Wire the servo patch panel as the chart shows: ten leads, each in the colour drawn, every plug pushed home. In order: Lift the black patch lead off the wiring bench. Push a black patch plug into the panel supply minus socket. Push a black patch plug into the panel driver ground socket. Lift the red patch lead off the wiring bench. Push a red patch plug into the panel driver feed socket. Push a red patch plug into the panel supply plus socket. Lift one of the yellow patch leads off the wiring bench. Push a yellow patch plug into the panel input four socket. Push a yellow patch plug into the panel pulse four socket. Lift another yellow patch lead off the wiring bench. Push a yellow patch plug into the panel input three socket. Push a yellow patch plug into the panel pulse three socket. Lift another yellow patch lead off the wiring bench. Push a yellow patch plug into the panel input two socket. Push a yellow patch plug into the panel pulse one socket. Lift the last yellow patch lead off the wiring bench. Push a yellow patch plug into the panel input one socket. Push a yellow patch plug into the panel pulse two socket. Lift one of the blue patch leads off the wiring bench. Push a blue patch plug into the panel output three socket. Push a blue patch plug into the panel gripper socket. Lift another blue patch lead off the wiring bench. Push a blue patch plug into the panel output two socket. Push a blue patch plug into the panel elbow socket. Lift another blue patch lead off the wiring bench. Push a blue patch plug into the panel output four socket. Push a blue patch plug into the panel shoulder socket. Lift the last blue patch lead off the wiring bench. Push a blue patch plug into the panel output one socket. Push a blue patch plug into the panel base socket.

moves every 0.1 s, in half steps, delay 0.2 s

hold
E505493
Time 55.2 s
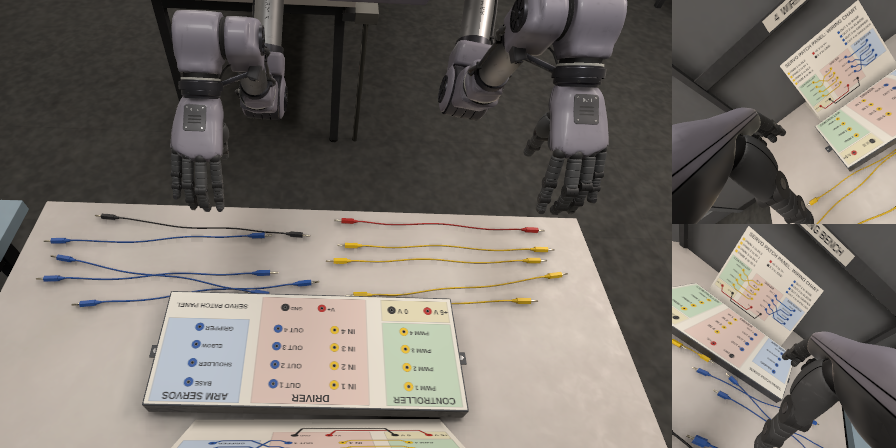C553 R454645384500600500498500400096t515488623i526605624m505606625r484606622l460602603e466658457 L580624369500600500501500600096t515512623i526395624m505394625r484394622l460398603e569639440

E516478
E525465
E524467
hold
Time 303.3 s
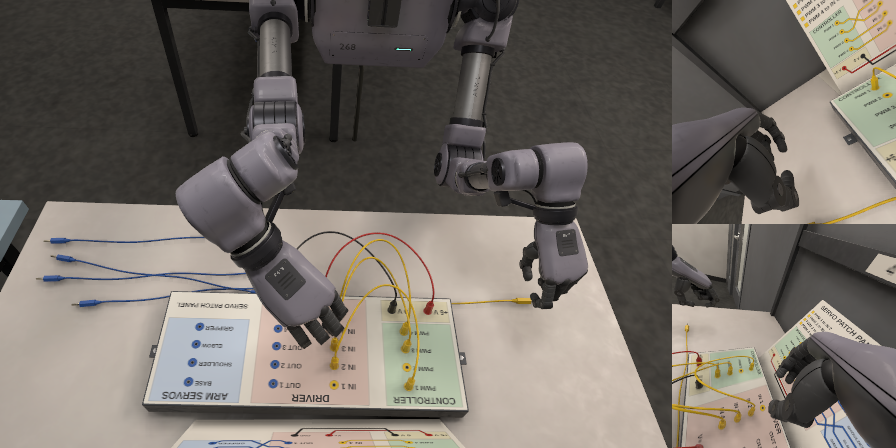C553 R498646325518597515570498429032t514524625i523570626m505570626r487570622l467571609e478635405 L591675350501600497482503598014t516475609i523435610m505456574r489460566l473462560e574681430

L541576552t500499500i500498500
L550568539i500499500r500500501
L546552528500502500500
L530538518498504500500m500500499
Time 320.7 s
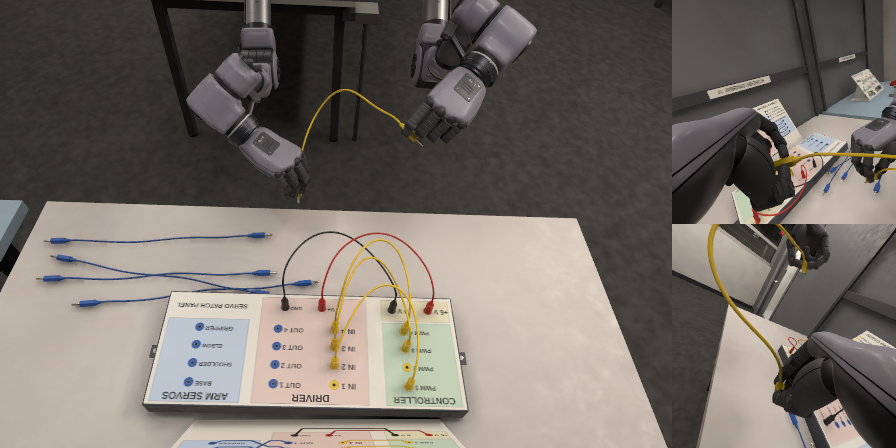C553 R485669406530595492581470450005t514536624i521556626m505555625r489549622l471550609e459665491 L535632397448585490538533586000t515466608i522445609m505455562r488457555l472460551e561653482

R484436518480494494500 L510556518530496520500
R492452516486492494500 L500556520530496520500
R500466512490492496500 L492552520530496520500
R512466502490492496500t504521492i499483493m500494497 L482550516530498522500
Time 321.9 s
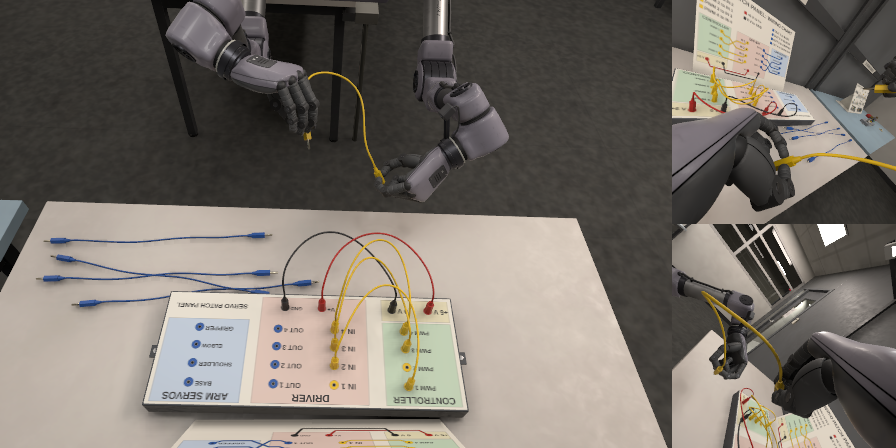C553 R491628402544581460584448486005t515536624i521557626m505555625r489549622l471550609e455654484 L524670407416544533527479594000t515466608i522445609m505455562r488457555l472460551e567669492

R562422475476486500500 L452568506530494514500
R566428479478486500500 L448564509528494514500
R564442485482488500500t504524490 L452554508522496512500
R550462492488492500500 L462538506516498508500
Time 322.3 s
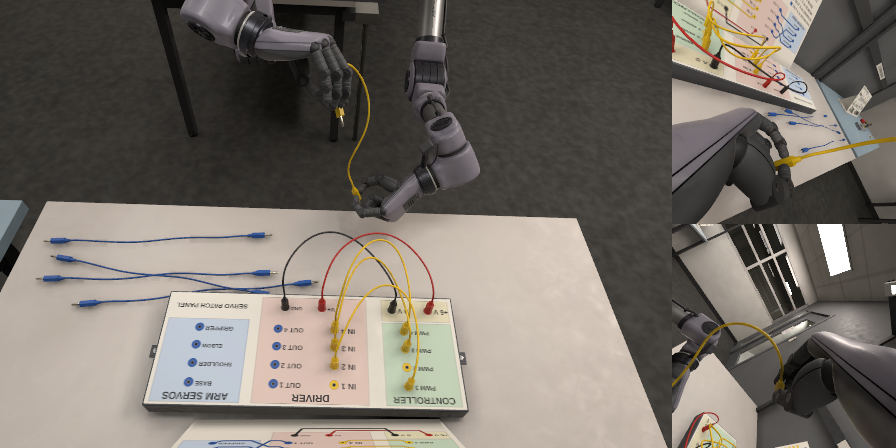C553 R504610396549572451585447506004t515537624i521557627m505555625r489549622l471550609e461638479 L514684409411525538527461588000t515466608i522445609m505455562r488457555l472460551e562672494

R530480496492496500500 L478522504510498504500t503490496i499511492
R514490498496498500500t504520492i499482492m500494497 L490510502504498502500t501497499i500504498
Rt503516494i499484494m500496498 Lt500501500i500499500
hold
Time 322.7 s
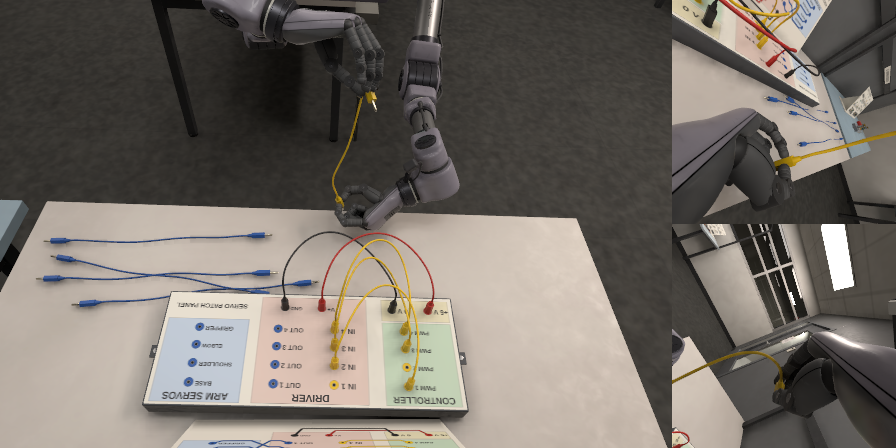C553 R514603394551568448584448515004t515537624i521557627m505555625r489549622l471550609e467628477 L506691410409515539528453583001t515466608i522445609m505455562r488457555l472460551e558672495

Rt503517494i499485494 Lt500501500i500499500
Lt500501500i500499500
Lt500503500i500497500
Lt500505500i501492500m500501503r500501503l500501502
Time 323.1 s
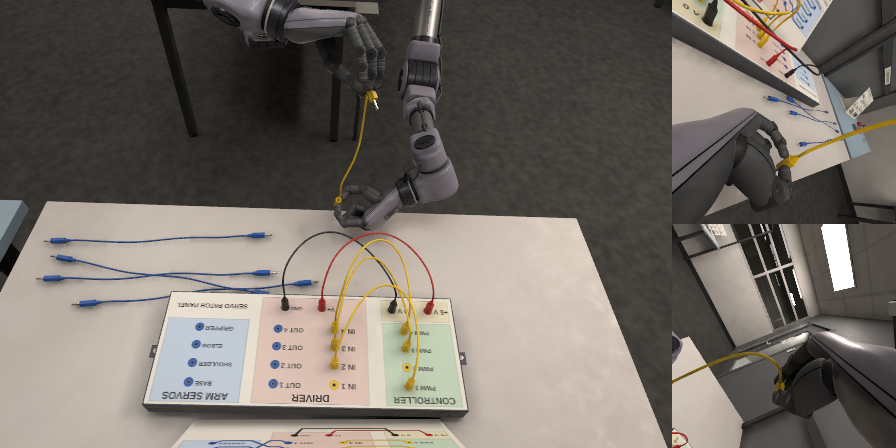C553 R514602394551568448584448515005t515536624i521556626m505555625r489549622l471550609e467627477 L506691410409515539528453584003t515467609i522444610m505455562r488457555l472460551e558672495

Lt500504500i500493500m500501506r500503506l500501504
Lt500501500m500500507r500503507l500501504
Li500499500m500500506r500501506l500501505
L504498498m500500506r500500504l500501504
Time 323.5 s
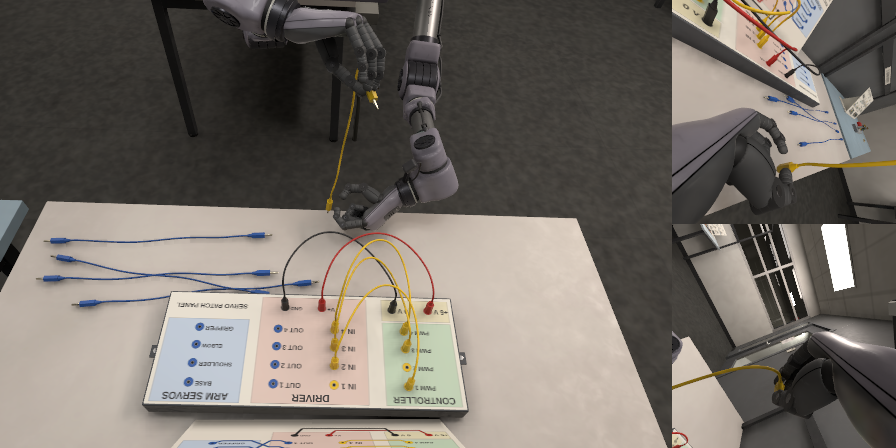C553 R514603394551568448584448515005t515535624i521556626m505555625r489549622l471550609e467627477 L506691410409515539528453584010t515471608i522436610m505456567r488459560l473461554e558672495

L512498496r500500503l500501503
L524496490
R500502500 L534496486l500500501
R502506498 L540494484
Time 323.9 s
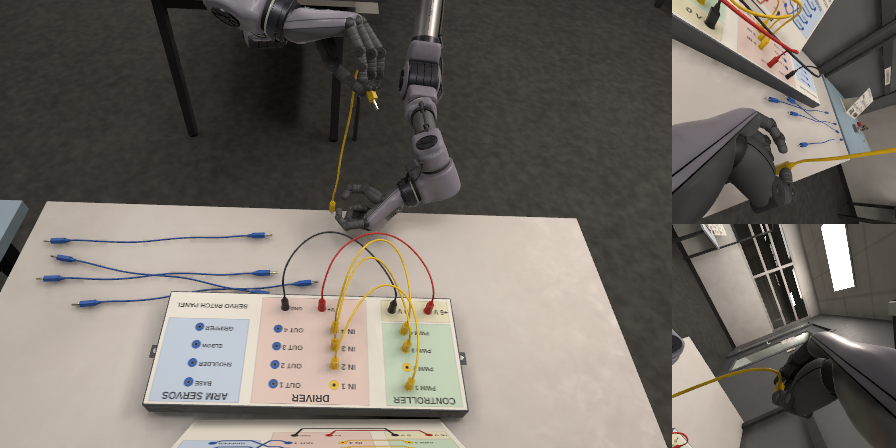C553 R514603394551568448584448515005t515535624i521556626m505555625r489549622l471550609e467627477 L508691409409515539528453584009t515471608i522436610m505456574r489460565l473462559e559672495

R502508500 L540492484
R500512500 L536492486
R500518500 L530496488
R500524500 L522496492
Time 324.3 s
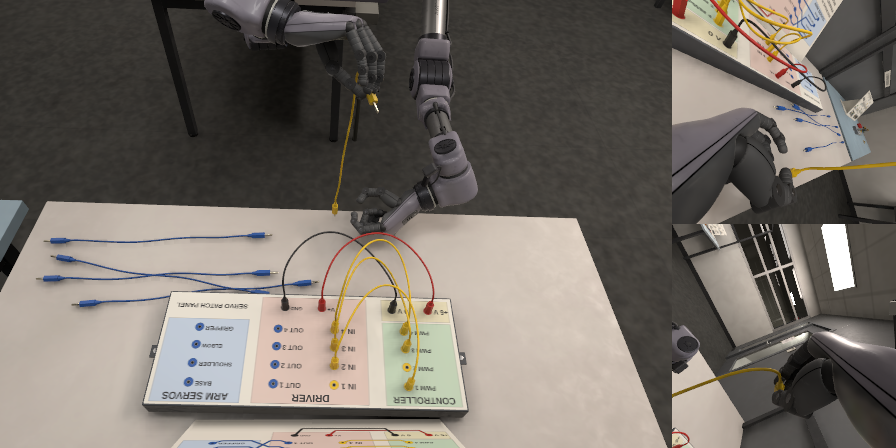C553 R514604394551568448584448515005t515535624i521556626m505555625r489549622l471550609e467628477 L516689406409515539528453584009t515471608i522436610m505456574r489460566l473462559e564668491

R500528500 L516496494
R500526500 L512498494
R500522500 L510500496
R500516500 L506500496
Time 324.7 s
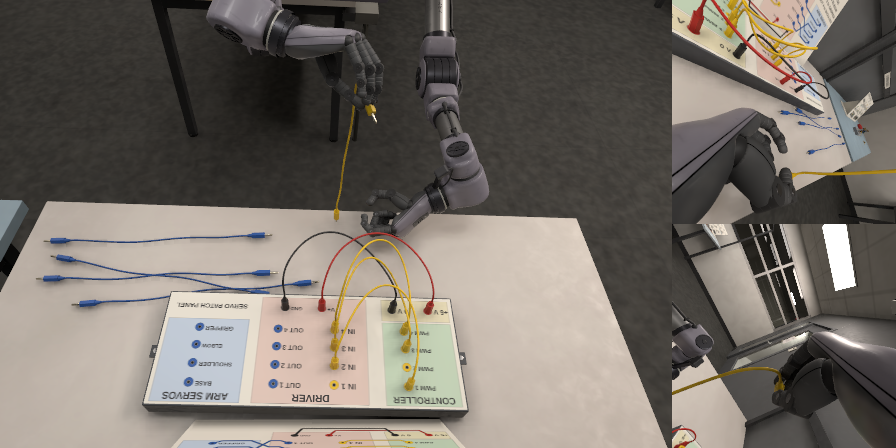C553 R514609393551568448584448515005t515535624i521556626m505555625r489549622l471550609e467632478 L521688404409515539528453584009t515471608i522436610m505456574r489460566l473462559e567665488

R500510500 L504500498
hold
hold
hold
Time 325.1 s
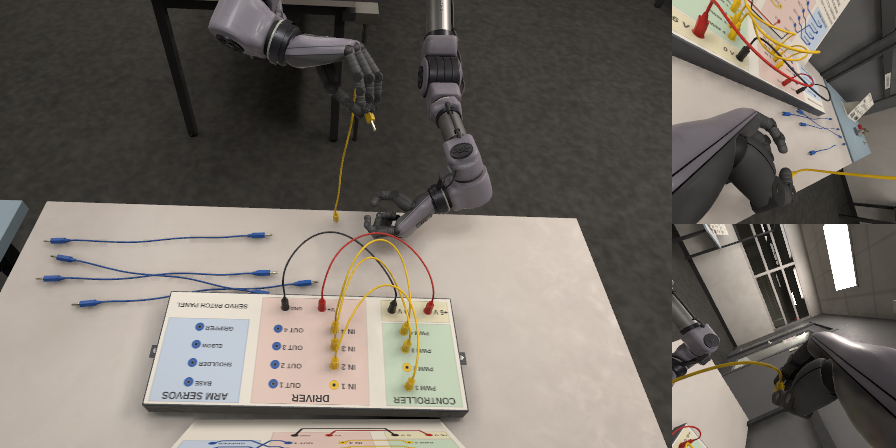C553 R514612393551568448584448515005t515535624i521556626m505555625r489549622l471550609e468635479 L522688403409515539528453584009t515471608i522436610m505456574r489460566l473462559e568663487

hold
Lt500503504i500496506m500500505
Lt500514512i501483514m500498521
Lt500528515i503468515m500478542
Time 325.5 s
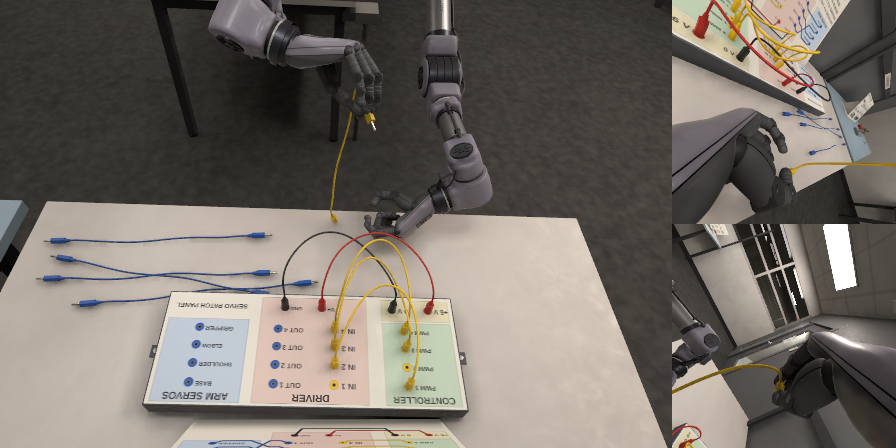C553 R514612393551568448584448515005t515535624i521556626m505555625r489549622l471550609e468635479 L522688403409515539528453584010t515471609i522436610m505456574r489460566l473462559e568663488

Lt500533510i503468508m500445544
Lt500526503i502477500m500447528
Lm500465509
Lt500506499m500483500
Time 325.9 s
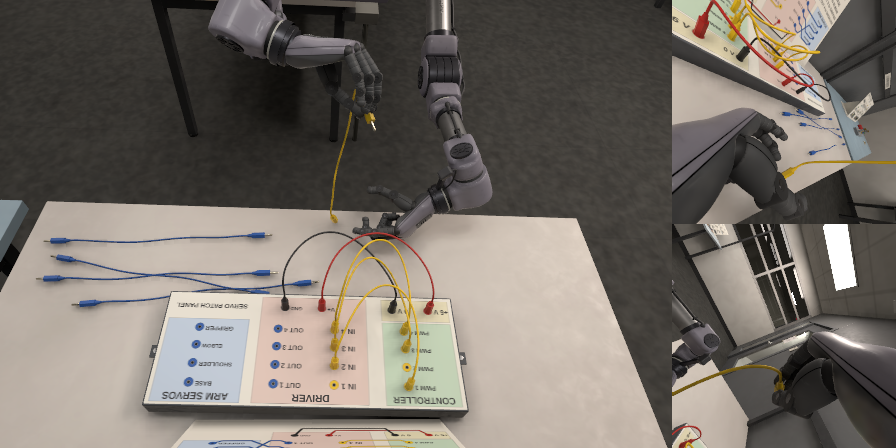C553 R514612393551568448584448515005t515535624i521556626m505555625r489549622l471550609e468635479 L522688403409515539528453584076t515502624i525400626m505421624r489460566l473462559e568663488

hold
Lm500495499
Ri499485494m500497499 Lt500499500i500502500m500501499
L498500500496502498500t500496501i500505501m500505499
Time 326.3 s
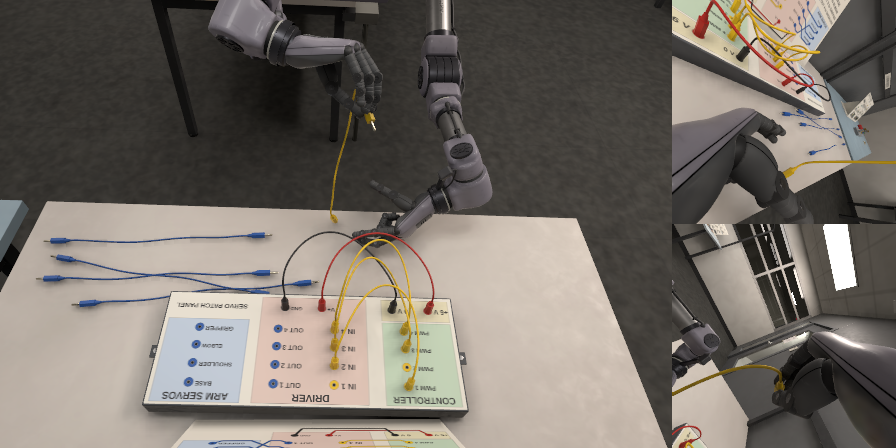C553 R514612393551568448584448515005t515535624i521556626m505555625r489549622l471550609e468635479 L522688403409515539528453584096t515512623i526394624m505395626r489460566l473462559e568663488

L496502500492504494500t500492501i499508501m500508500
L494504500486508490500t500490501i499509500m500510500
L492506502480510486500t500489500i499510500m500511500
L492506502476512484500t500490500i499510500m500511500
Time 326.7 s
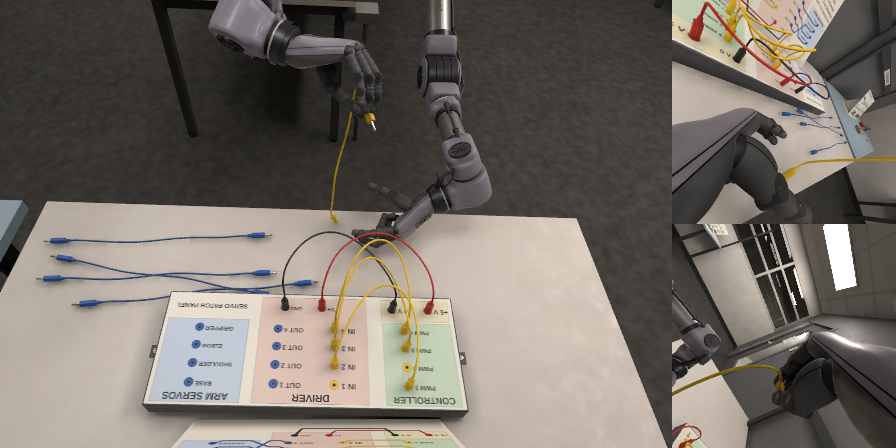C553 R514612393551568448584448515005t515535624i521556626m505555625r489549622l471550609e468635479 L522689403410520540528456585089t515505624i525402626m505401625r489460566l473462559e568663487

L492508502474514482500t500490500i499510500m500511500
L492508500474516482500t500489500i499510500m500511500
L492508498474516482500t500488500i499510500m500511500
L494506498474516482500t500489500i499511500m500511500
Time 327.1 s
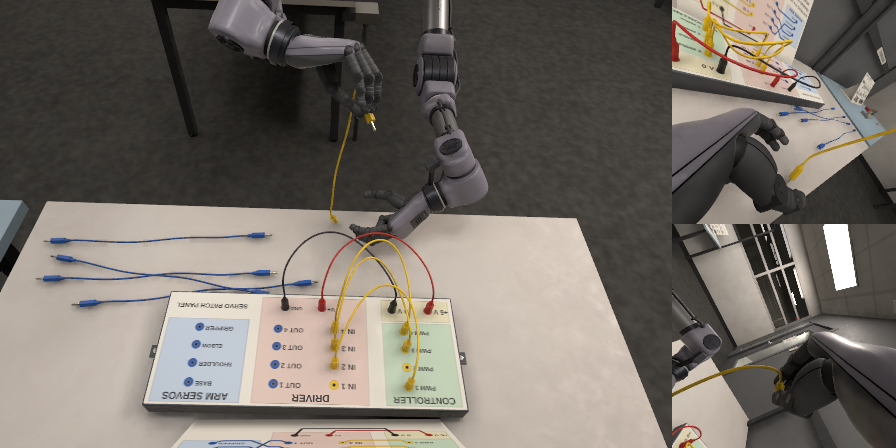C553 R514612393551568448584448515005t515535624i521556626m505555625r489549622l471550609e468635479 L520691404418538543532469589062t515493624i524415625m505415625r489460566l473462559e565662487

L494504498474516482500t500490500i499510500m500507500
L494504498474518482500t500498500i500505500m500505500
L496504498474518482500t500497500i500503500m500503500
L498504498474518482500m500501500
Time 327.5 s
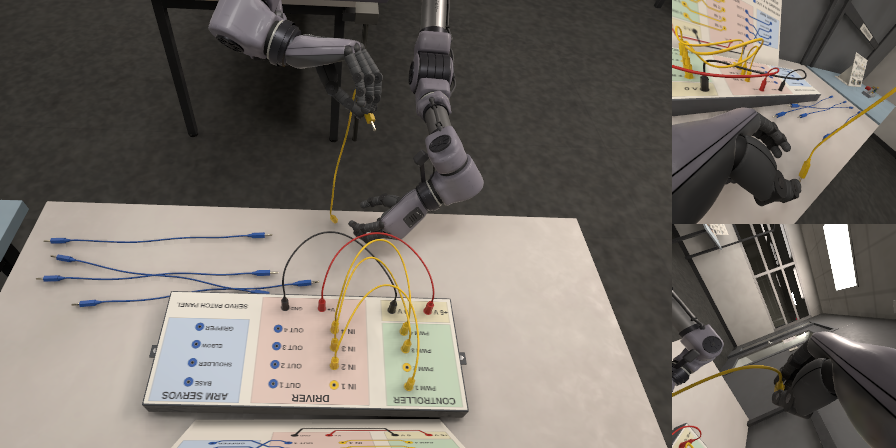C553 R514612393551568448584448515005t515535624i521556626m505554625r489549622l471550609e468635479 L519693403430557543541482590037t515479625i523428625m505427625r489460566l473462559e562660486

L498504498476518482500t501490498i500506499m500504499r500500499l500500499
L498502496476518482500t500498500i500501500m500501500r500500501l500501500
L498502496476520482500t500495499i500503499m500503499r500499500
L498502496476520480500t500503501i500498501m500499501r500500501l500500501
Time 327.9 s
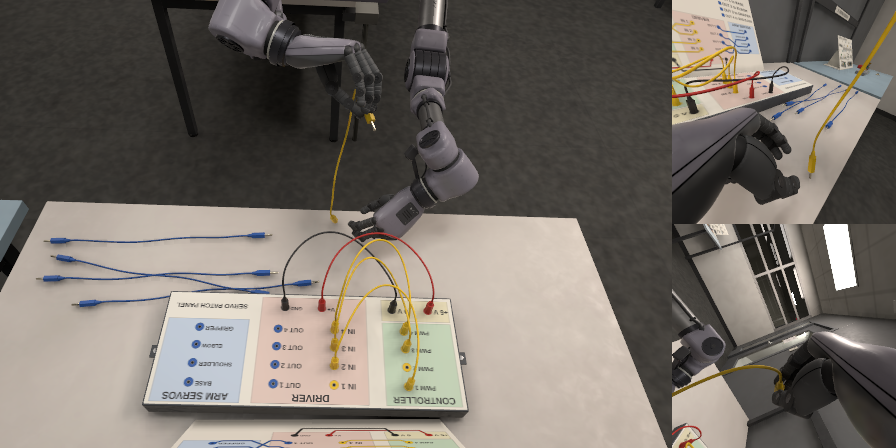C553 R514612393551568448584448515005t515535624i521556626m505555625r489549622l471550609e468635479 L519695403444573539551493586028t515474624i522432625m505430625r489460565l473462559e559658485

L500500496476520480500i500498500
L502500494478520482500
R500498500 L502498494478520482500
L502496494480518482500
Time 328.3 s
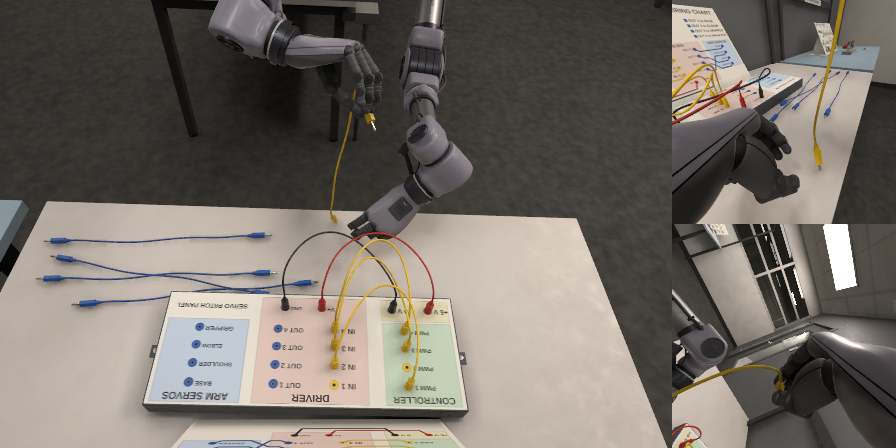C553 R514612393551568448584448515005t515535624i521556626m505555625r489549622l471550609e468635479 L520695401461587531563500577030t515476624i523430625m505430625r489460566l473462560e555657485

L500498494482518484500
L500498496486514488500
L502498498492508494500
hold
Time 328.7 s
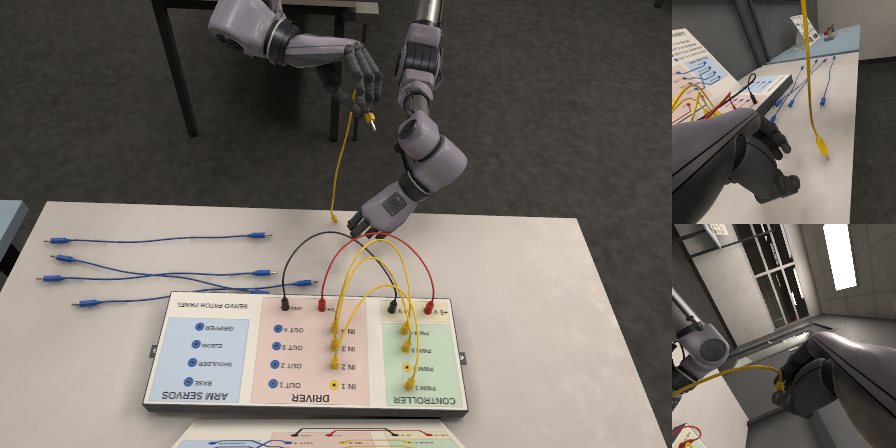C553 R514612393551568448584448515005t515535624i521556626m505555625r489549622l471550609e468635479 L521695400475594523573503569031t515476625i523430625m505430626r489460566l473462560e553655484

L500500500500500498500
hold
L498500500500500500500
hold
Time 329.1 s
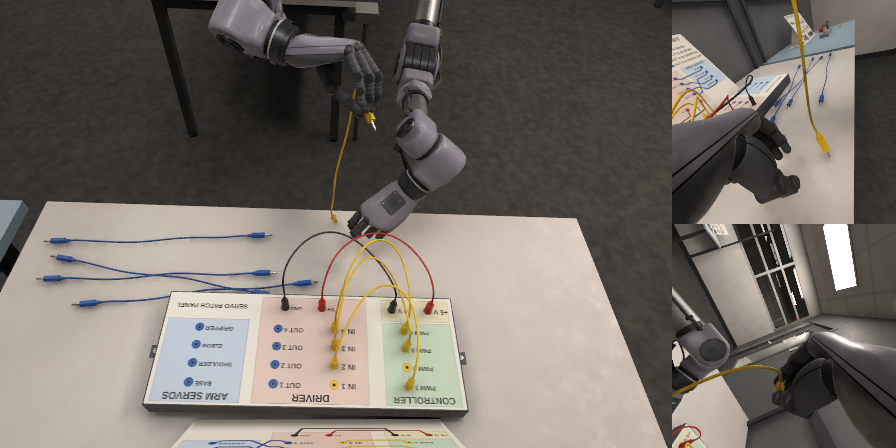C553 R514612393551568448584448515005t515535624i521556626m505555625r489549622l471550609e468635479 L521695400479596520575503566031t515476625i523430625m505430626r489460566l473462560e552655484

hold
L496504498502500500500
L488506496506500500500
L476510498510500498500
R500498500 L466512504514500496500
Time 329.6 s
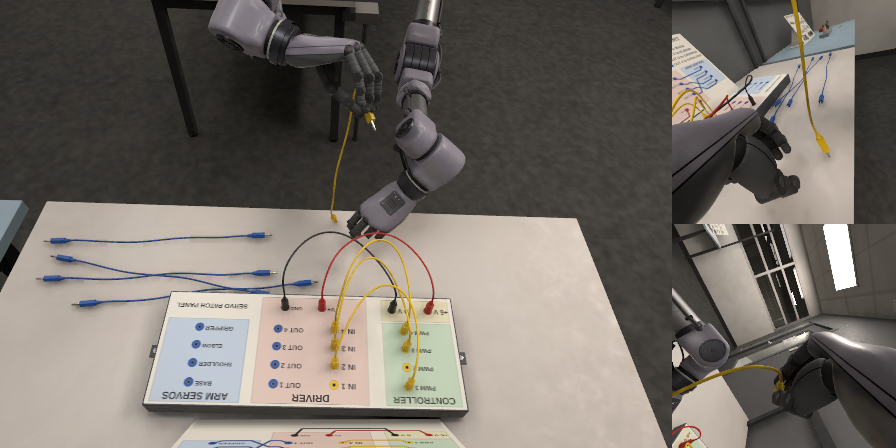C553 R514612393551568448584448515005t515535624i521556626m505555625r489549622l471550609e468635479 L521695400479596520575503566031t515476625i523430625m505430626r489460566l473462560e552654484

L460512512514500496500
L456510518510502498500
L460510522506502498500
L470508526
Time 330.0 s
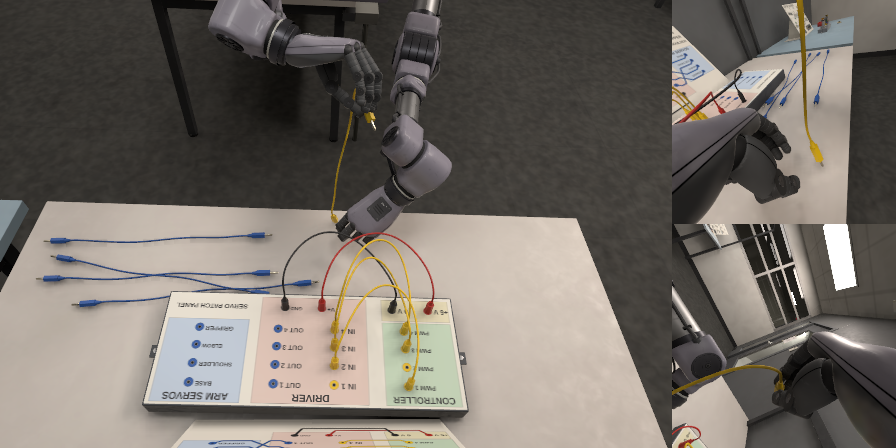C553 R514612393551568448584448515005t515535624i521556626m505555625r489549622l471550609e468635479 L514698401481593530575495566031t515476625i523430625m505430626r489460566l473462560e549645480

L480506524
L492504516
L498500506
hold
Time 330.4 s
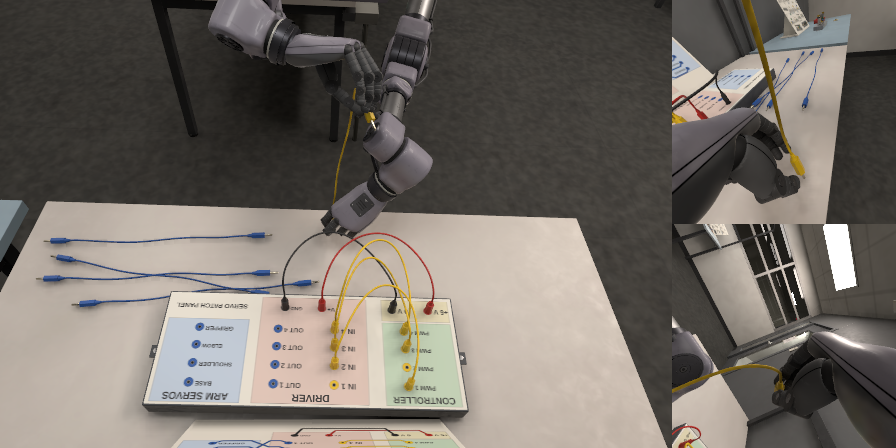C553 R514612394551568448584448515005t515535624i521556626m505555625r489549622l471550609e468635479 L507700406482593532576492565031t515476625i523430625m505430626r489460566l473462560e544651484

hold
hold
L498500504t500498500i500502501m500502500
Ri499484493m500498499 L494500506t500495499i500501500m500503499r500500499l500500499
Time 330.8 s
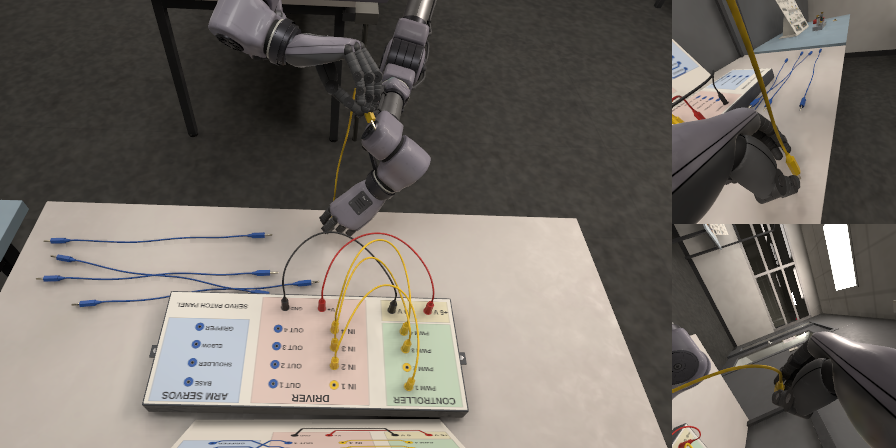C553 R514612393551568448584448515005t515535624i521556626m505555625r489549622l471550609e468635479 L507700407482593532576492565031t515476625i523430625m505430626r489460566l473462560e543653485

L494500504t500498500m500502500r500500499
Lt500496500i500503500m500504500r500500499
Lt500497500i500504500m500505500r500500501
Lt500496500i500504500m500505500r500500501
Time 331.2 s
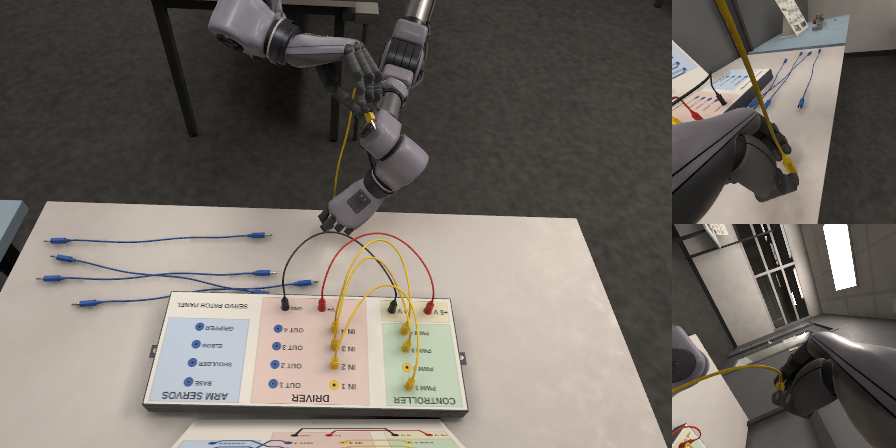C553 R514612394551568448584448515005t515535624i521556626m505555625r489549622l471550609e468635479 L506700408482593532576492565026t515473624i522431625m505432625r489460566l473462559e543654486

Lt500496500i500505500m500505500
Lt500496500i500505500m500505500
Lt500496500i500505500m500505500
Lt500496500i500505500m500505500
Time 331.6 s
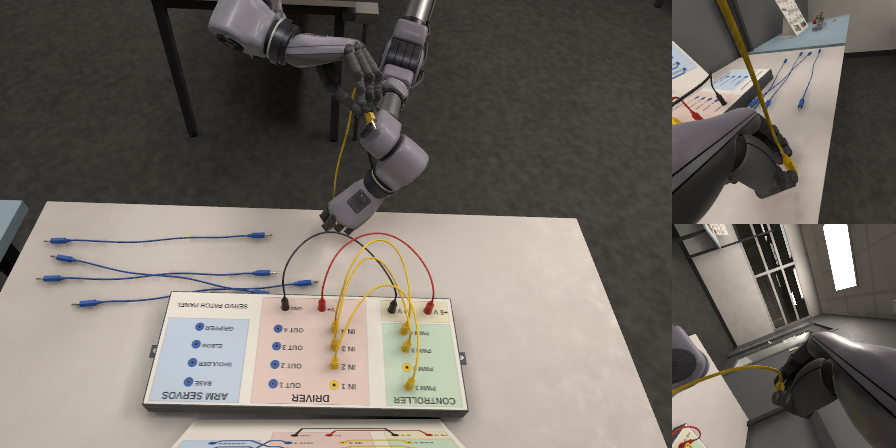C553 R514612393551568448584448515005t515535624i521556626m505555625r489549622l471550609e468635479 L506699408482593532576492565016t515469624i522436625m505439625r489460566l473462559e543654486

Lt500496500i500505500m500505500
Lt500501500i500501500m500505500
Lt500498499i500502499
Lt501488496i499507497m500504497r500500498l500500499
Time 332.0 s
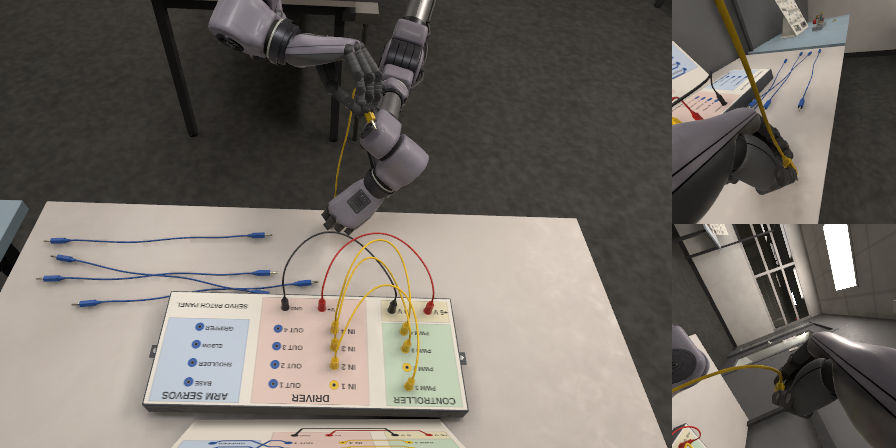C553 R514612393551568448584448515005t515535624i521556626m505555625r489549622l471550609e468635479 L506699408482593532576492565008t515466625i522441626m505445626r489460566l473462559e543654486

Lt502479493i499510497m500506496r500500497l500500497
L500498500
R496506498504502502500 L498490502t502483494i499510497r500500497l500500498
R490516498508506502500 L498480502i499512496r500500497l500500498
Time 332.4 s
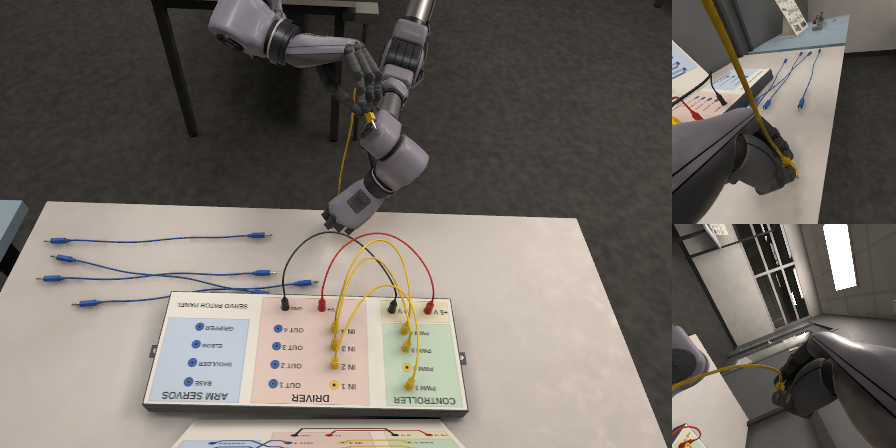C553 R514612393551568448584448515005t515535624i521556626m505555625r489549622l471550609e468635479 L506699408482593532576492565004t515464624i521441625m505447624r489460565l473462558e543654486

R482530496516510504500 L498464502502500500500l500500498
R474542496524514506500 L500444502r500500497l500500498
R470546494528520508500 L504430494496500500500
R466550494528522508500 L508426484488500502500r500499497l500499498
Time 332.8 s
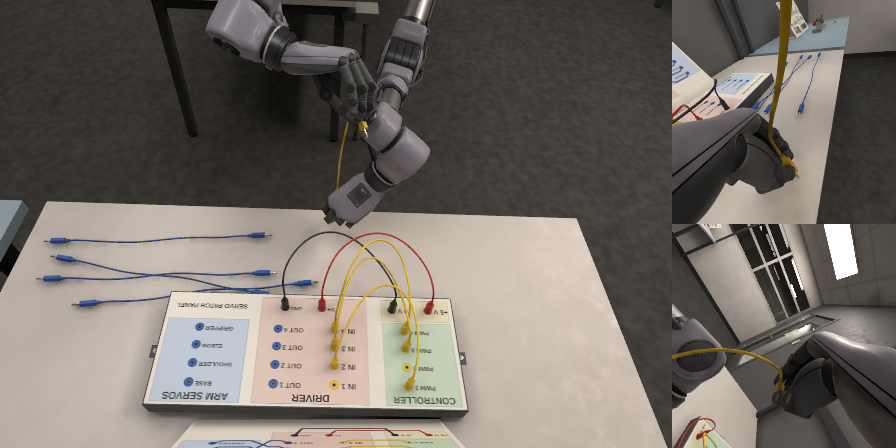C553 R511617393547574452586449505005t515535624i521556626m505555625r489549622l471550609e467636479 L506693408482593533576492565003t515463624i521441626m505447624r489460561l473462555e542654486

R466554498528522508500t505519493i499483493 L516424478484500504500
R466550500528522508500 L524426476482498504500r500499498l500499498
R466548500528524508500t504520493 L534424476478498502500r500499498
R464546500528524508500 L544424478476500502500l500499499
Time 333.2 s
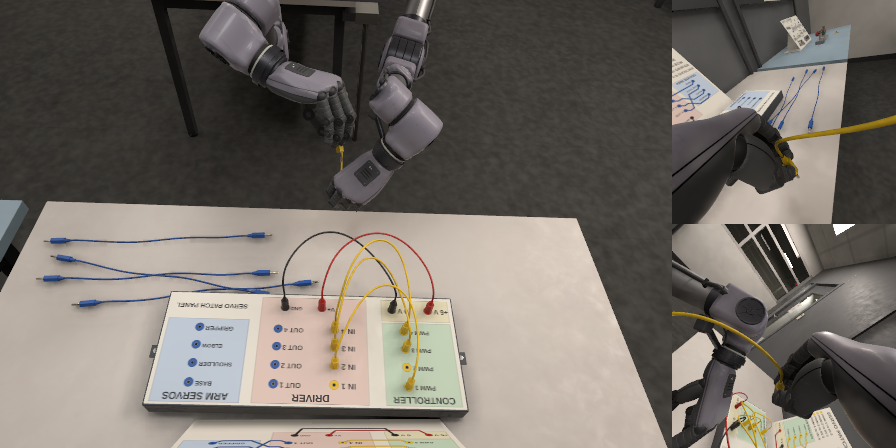C553 R503629393536586463587455481005t515535624i521556626m505555625r489549622l471550609e467640480 L508677404480595524575500566003t515463624i521441626m505447624r488459558l473461552e543651485

R464544502526524506500t504522492i498481492m500497499 L550424478476500502500
R464544504526526506500 L556422477472502500500r500499500l500499499
R468540504524526506500t504523492 L558428481472504500500
R470536506522522504500t504524490i498480491m500496498 L556436485474502498500r500499500
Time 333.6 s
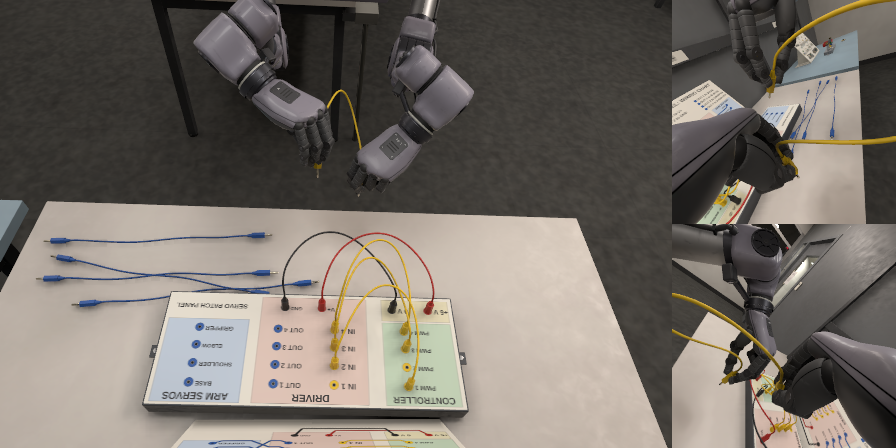C553 R494639394526594476583466456005t515536624i521556626m505555625r489549622l471550609e466644481 L518660398478597505575513565003t515463624i521441626m505447624r488458556l472460551e547650483

R480524504514516504500 L542454490480502498500
R488512502508510502500 L524472494486502498500
R494506502 L514486496i499512495
L504496500
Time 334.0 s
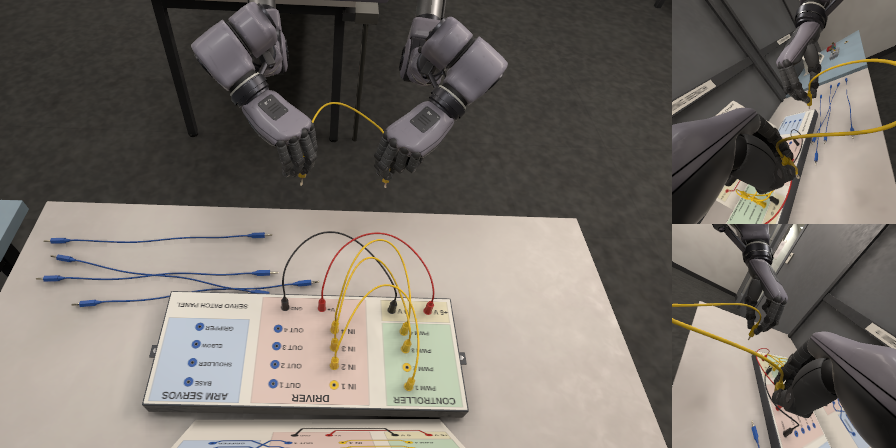C553 R489646395521597486576475440004t515536624i521556626m505555625r489549622l471550609e466647482 L529648395479597488576524560003t515463624i521441626m505447624r488457556l472460551e554649481

R500502500500500502500
Li499512496
hold
hold
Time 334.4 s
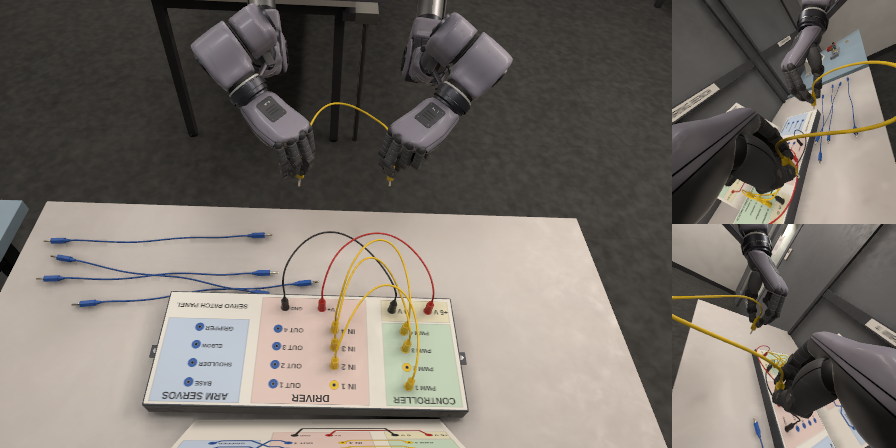C553 R488647395520597487575476439004t515536624i521556626m505555625r489549622l471550609e466648482 L530647395479597487577524559003t515463624i521441625m505448624r488457556l472460551e555649481

hold
hold
B501500500
B506502500
B516505500
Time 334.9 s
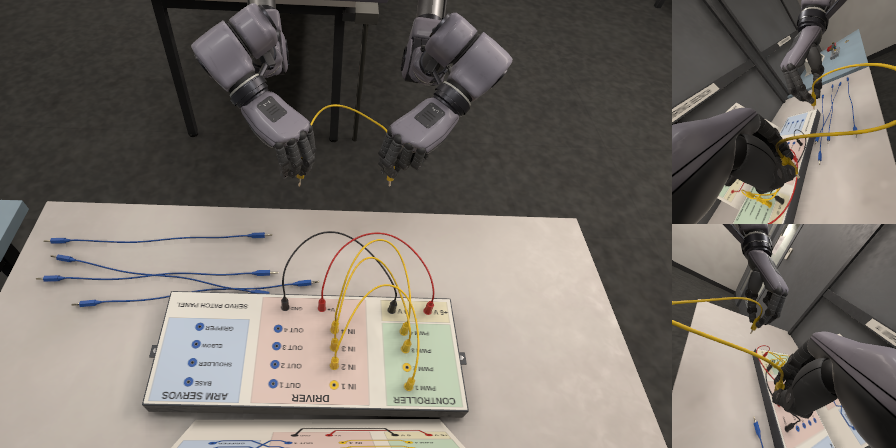C553 R488647395520597487575476439004t515536624i521556626m505555625r489549622l471550609e466648482 L530647395479597487577524559003t515463624i521441626m505447624r488457556l472460551e555649481

B527509500
B538512500
R502496494 B546515501
B553518501
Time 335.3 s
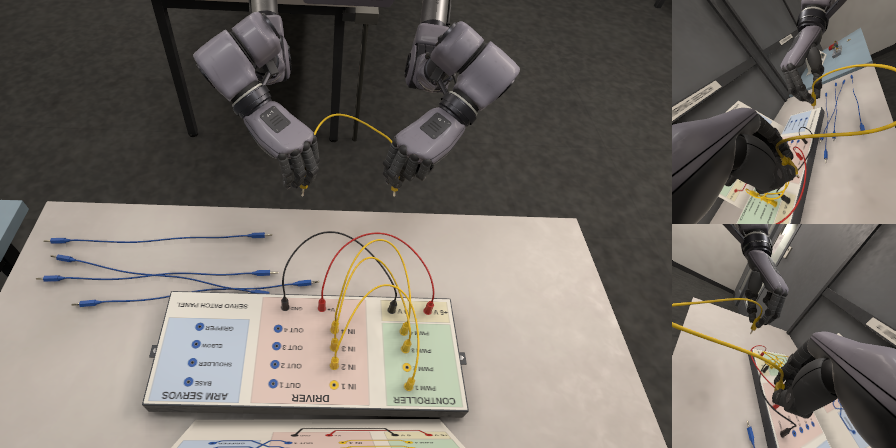C553 R491647387520597487575476439004t515536624i521556626m505555625r489549622l471550609e468648476 L532647387479597487577524560003t515463624i521441626m505447624r488457556l472460551e557649474

B559519500
Rt505523491 B560520500
B561520501
Lm500504498 B559519501
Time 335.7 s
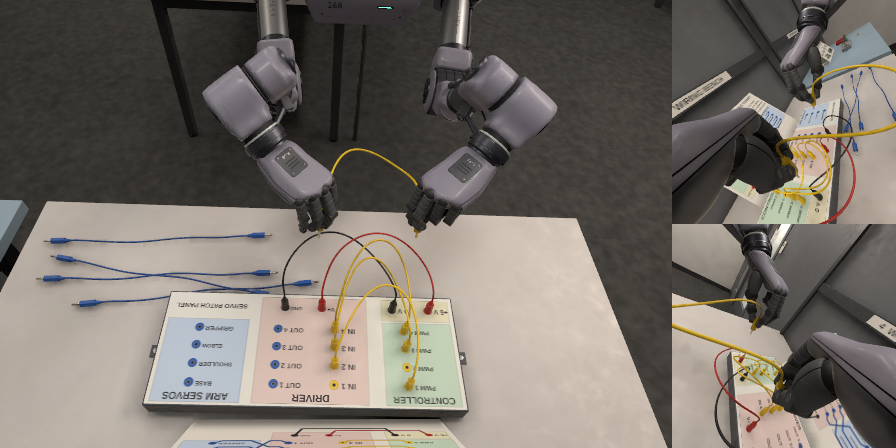C553 R499647363520597487576476439004t515536624i521556626m505555625r489549622l471550609e475648453 L540647362480597487577524560003t515463624i521441626m505447624r488457556l472460551e564649452

B557518500
B551517500
B543514500
B534511501
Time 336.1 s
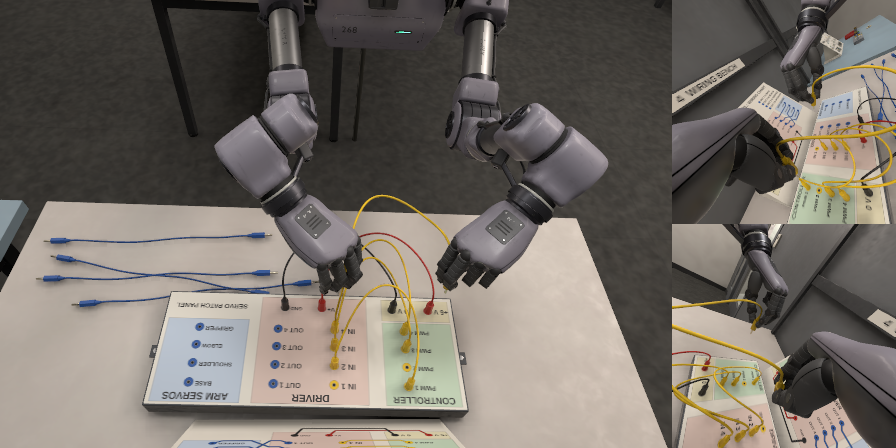C553 R507647336520597487576476439004t515536624i521556626m505555625r489549622l471550609e483648426 L548646335479597487576524560003t515463624i521441626m505447624r488457556l472460551e572649425

B524508501
B514505500
hold
hold
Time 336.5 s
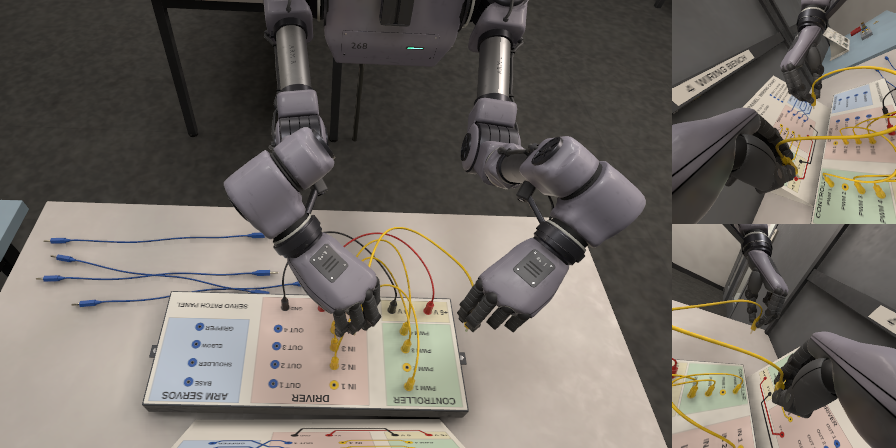C553 R511646322520597487576476439004t515536624i521556626m505555625r489549622l471550609e488648410 L553646322479597487576524560003t515463624i521441626m505447624r488457556l472460551e577649409

hold
hold
hold
hold
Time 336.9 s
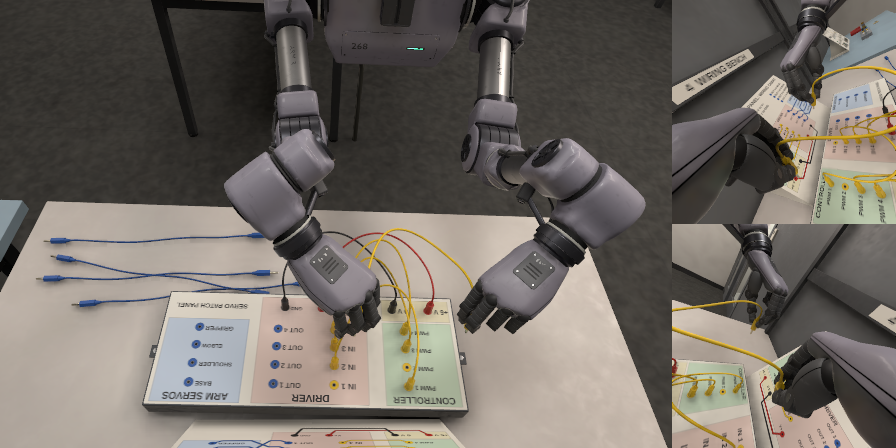C553 R511647323520597487576476439004t515536624i521556626m505555625r489549622l471550609e488648409 L553647322479597487576524560003t515463624i521441626m505447624r488457556l472460551e578649408

hold
R498498494504502500500 L494500500502502500500i499513495m500503499
R498496486508506498500 L486498496502506500500
R494492476514512496500 L474498494504512502500
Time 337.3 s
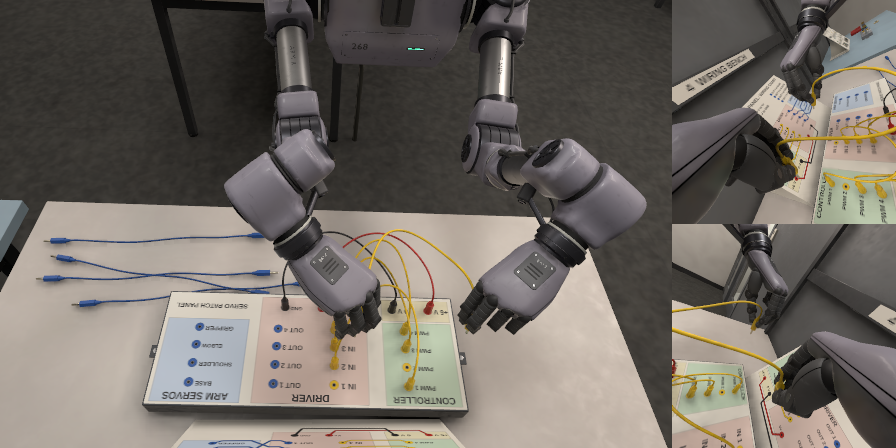C553 R511647322520597487576476439004t515536624i521556626m505555625r489549622l471550609e488648409 L553647322479597487576524560003t515463624i521441626m505447624r488457556l472460551e578649408

R490494470522516496500 L466502496506516502500
R486500468526520494500 L460506498508518502500
R484508472528522494500 L458510502510520502500
R482518478528524494500 L460516506510520500500
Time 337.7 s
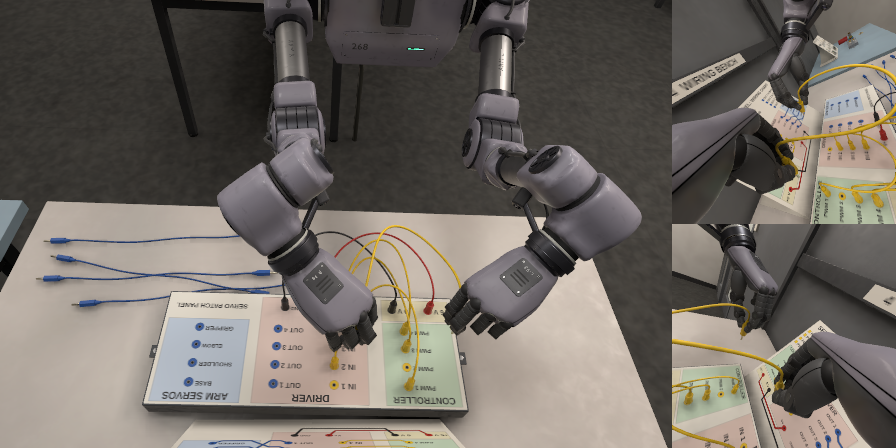C553 R510646317522598498569483429004t515536624i521556626m505555625r489549622l471550609e487639406 L546647321478597493582523553003t515463624i521441626m505447625r488457556l472460551e576644407

R482524480524524496500 L468526506508518500500t503483494i499514495m500504498
R484526482518522496500 L480548504504514500500
R488530482510518496500 L492570502500508500500
R494558490502510498500i498479490 L498582502500502500500
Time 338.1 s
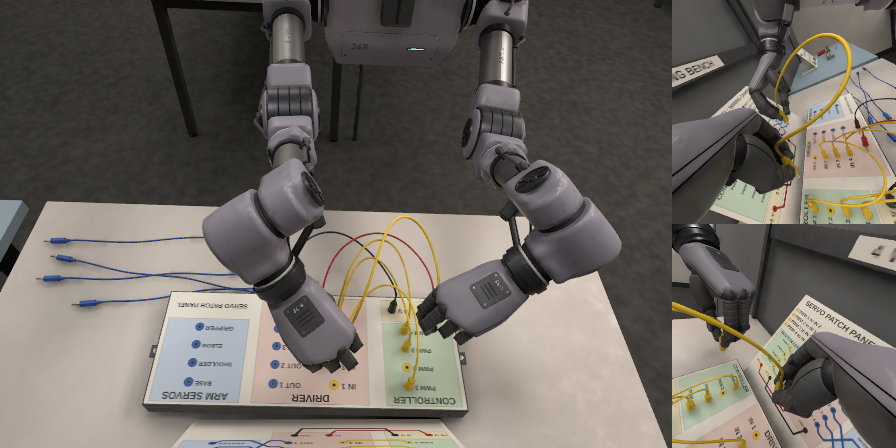C553 R506650313528595514554496416004t515536624i521556626m505555625r489549622l471550609e484627404 L538652323477597503589520542003t515463624i521441626m505447625r488457556l472460551e574637405

R498586500 L500588502
R500604508500500500500 L502582502
R500604512 L500570500
R500588512 L500560498
